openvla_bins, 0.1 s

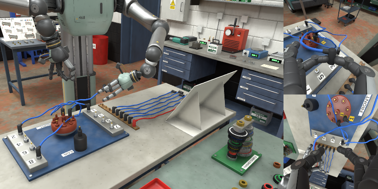R -335 -77 1083, 27 87 41, -81 -3 59, 28, tips 0 -24 145, 23 102 129, 0 22 146, -23 99 133. L -180 -27 1180, -90 38 20, 4 -40 91, 9, tips 0 16 129, 23 -78 145, 0 -11 131, -23 -78 145. Base. Camera 672, 6 -91 -41

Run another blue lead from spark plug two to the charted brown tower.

146 124 138 127 132 120 58 128 128 128 128 128 128 128 128 128 128 128 128 128 128 128 128 128 128 0 128 128 128 128 128 128 128 128 128 128 128 128 128 128 128
